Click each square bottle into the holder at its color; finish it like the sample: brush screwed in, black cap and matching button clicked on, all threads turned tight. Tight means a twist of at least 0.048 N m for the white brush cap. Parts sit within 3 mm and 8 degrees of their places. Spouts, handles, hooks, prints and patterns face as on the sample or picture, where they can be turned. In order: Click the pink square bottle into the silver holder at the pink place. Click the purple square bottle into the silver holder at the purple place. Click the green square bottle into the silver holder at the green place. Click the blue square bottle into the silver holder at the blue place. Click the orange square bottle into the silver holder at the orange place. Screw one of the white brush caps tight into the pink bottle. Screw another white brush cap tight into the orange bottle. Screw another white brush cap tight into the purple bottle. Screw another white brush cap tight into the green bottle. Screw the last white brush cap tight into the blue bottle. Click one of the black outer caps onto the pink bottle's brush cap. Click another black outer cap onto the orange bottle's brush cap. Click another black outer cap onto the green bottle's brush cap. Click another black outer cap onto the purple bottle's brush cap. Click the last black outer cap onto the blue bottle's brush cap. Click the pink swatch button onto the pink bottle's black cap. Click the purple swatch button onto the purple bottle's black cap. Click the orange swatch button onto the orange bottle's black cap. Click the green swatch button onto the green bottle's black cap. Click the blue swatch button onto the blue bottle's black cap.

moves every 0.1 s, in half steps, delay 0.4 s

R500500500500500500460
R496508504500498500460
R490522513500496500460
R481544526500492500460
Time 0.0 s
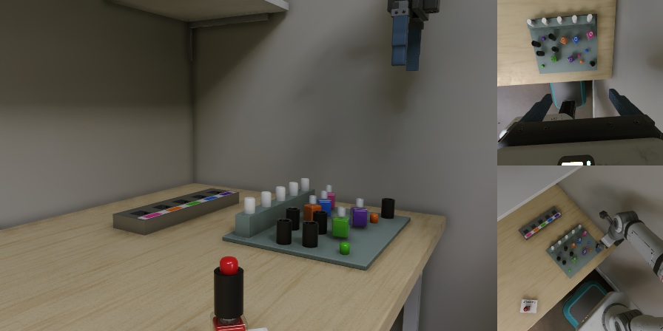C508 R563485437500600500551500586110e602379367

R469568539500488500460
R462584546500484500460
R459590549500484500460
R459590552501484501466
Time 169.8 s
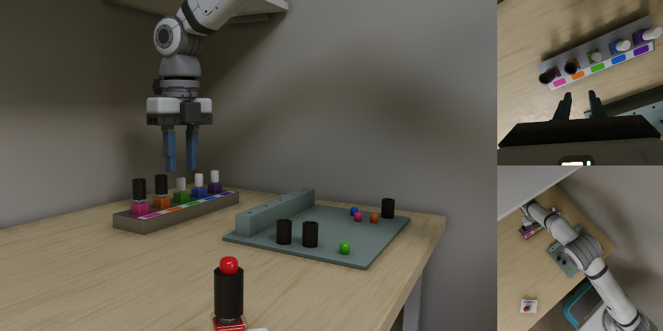C508 R468533444501600499576500565033e535429402

R593528437500492497500
R592526438501494499500
R586524441500494500500
R565518454499494499500
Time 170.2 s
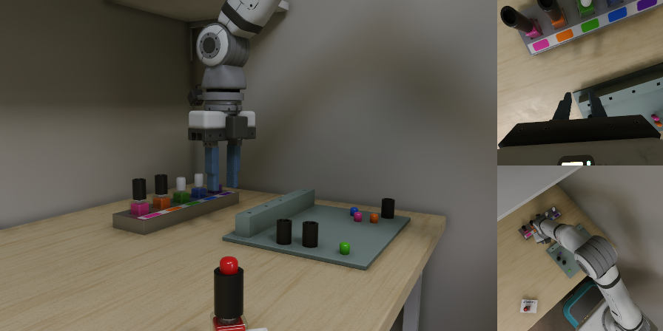C508 R486537432500600499573500569033e543414396

R542512471499496499500
R521506487
R508502494
hold
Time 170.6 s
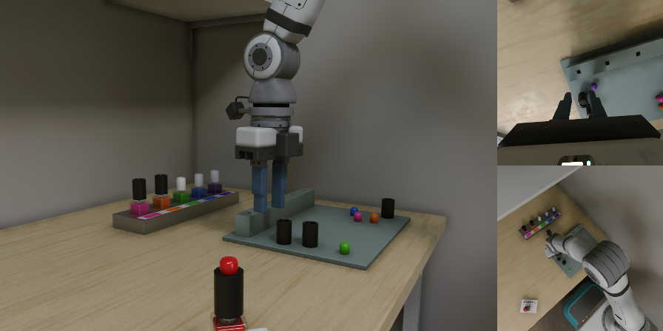C508 R507543417500600500569500573033e549406391

hold
R499512501
R499522501
R499528501
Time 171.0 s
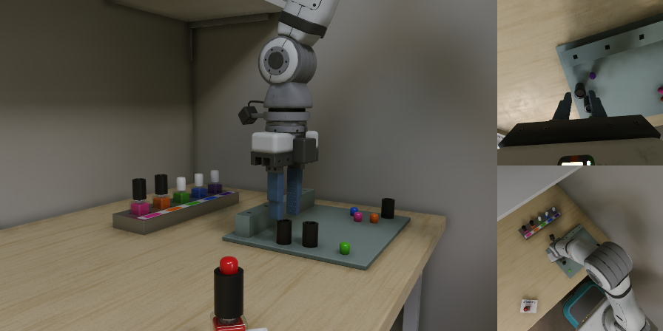C508 R511545414501600499568500574033e551405390

R500524500
R501516501
hold
R500500500
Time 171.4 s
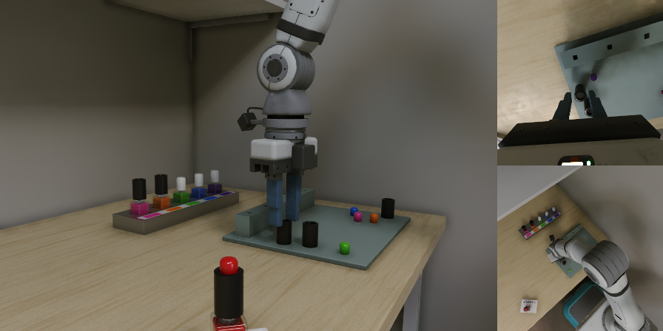C508 R511547414501600499568500574033e549406391

R500498500500500500468
hold
R500500500
hold
hold
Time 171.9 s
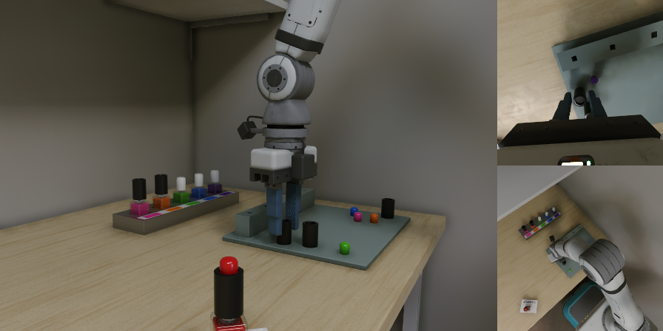C508 R511551415501600499568500574033e547409393

hold
R500484500
R496466504
R479448522
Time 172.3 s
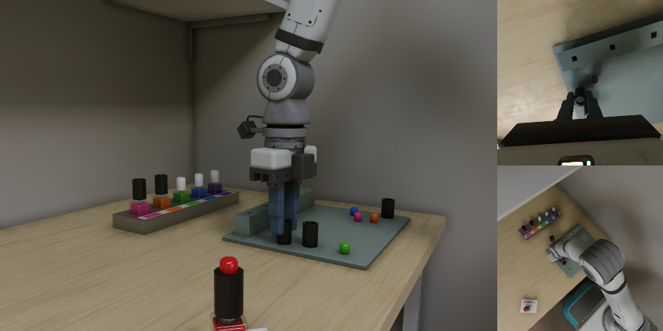C508 R511550415501600499568500574023e547409393

R460444542
R442454561
R430470574
R423482579
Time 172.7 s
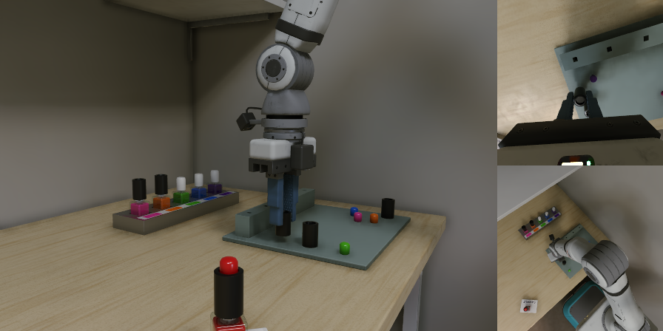C508 R510547415501600499568500574023e549407392

R423486579
R424486580
R424486580
R423486581
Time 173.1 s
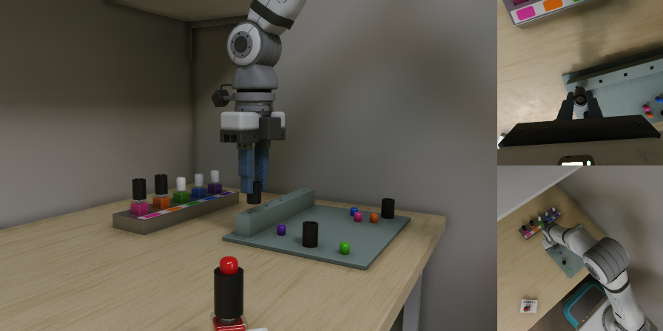C508 R497537429501600499568500574023e549408394

R422486580
R426486576500500500500
R431488570
R451492552
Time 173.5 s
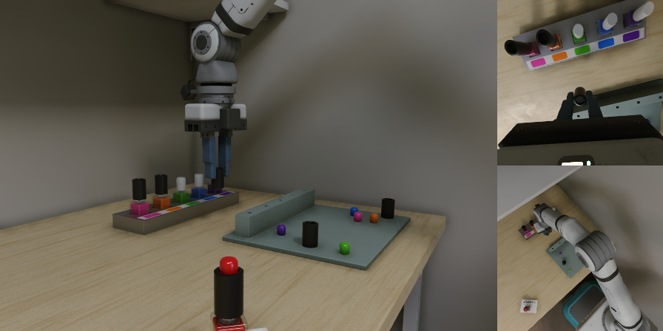C508 R480534446501600499568500574023e542419402

R471496531
R488496513
hold
hold
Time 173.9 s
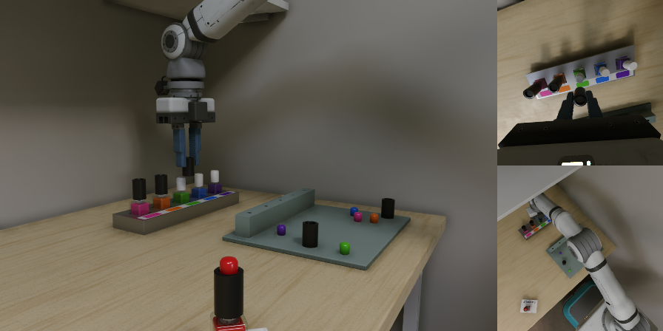C508 R465532462502600498568500574023e535438410

hold
hold
hold
R499508501
R494520503501500501500
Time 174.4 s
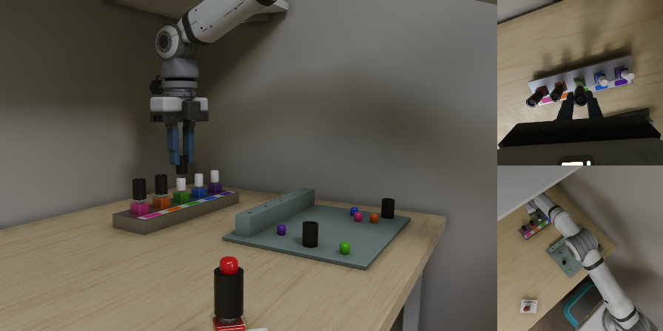C508 R463532465502600499568500574023e533444412

R494528503
R499528501
R500530500
R500530500
R501528499
